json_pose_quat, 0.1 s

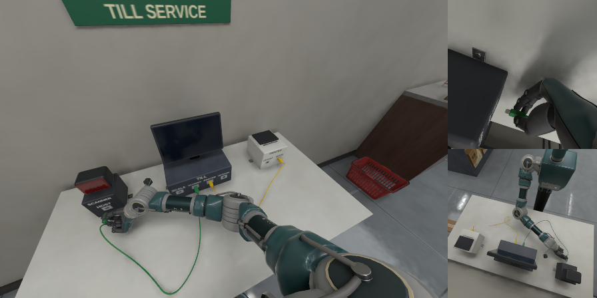R 533 297 49, 27 96 -8, -11 -6 -99, 5, tips 14 35 124, 24 54 125, 6 56 124, -10 43 56, -22 42 51. Base. Camera 131 -32 649, 68 -28 -68, -38 -92 0
{"arm": {"position": [0.533, 0.297, 0.049], "rotation": [0.674, -0.724, 0.134, -0.063], "gripper": 0.005, "thumb": [0.014, 0.035, 0.124], "index": [0.024, 0.054, 0.125], "middle": [0.006, 0.056, 0.124], "ring": [-0.010, 0.043, 0.056], "little": [-0.022, 0.042, 0.051]}, "base": [0.000, 0.000, 0.000]}

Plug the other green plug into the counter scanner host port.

{"arm": {"position": [0.547, 0.295, 0.047], "rotation": [0.670, -0.726, 0.137, -0.067], "gripper": 0.000, "thumb": [0.016, 0.047, 0.120], "index": [0.022, 0.046, 0.123], "middle": [0.006, 0.051, 0.122], "ring": [-0.010, 0.044, 0.055], "little": [-0.021, 0.042, 0.051]}}
